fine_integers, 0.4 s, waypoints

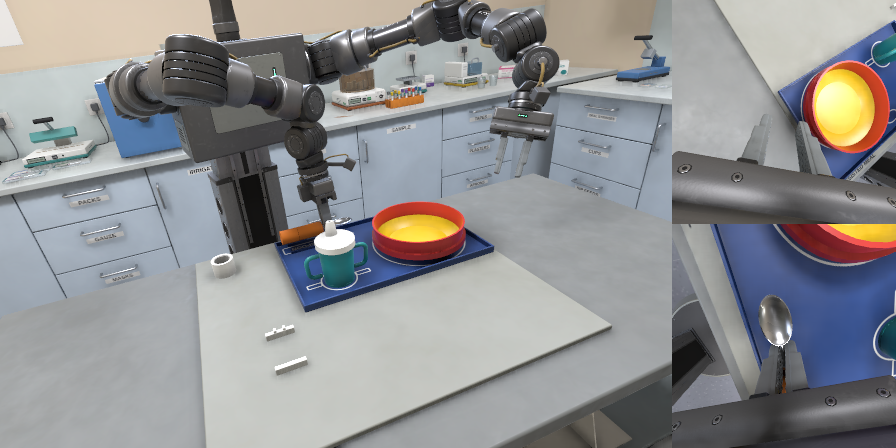R 404 39 54, 13 5 -99, 98 -18 12, 6. L 651 351 168, 15 -47 -87, -81 -56 16, 30. Base. Camera 1148 -320 466, -80 41 -45, 50 86 -11
40427,3855,5355,23734,19850,2047,571,65079,35129,16762,24429,-12254,5034,2970,0,0,0

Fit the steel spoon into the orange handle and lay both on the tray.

40334,3671,3752,23301,19525,2775,33,65072,35139,16756,24429,-12254,5034,2970,6,0,2
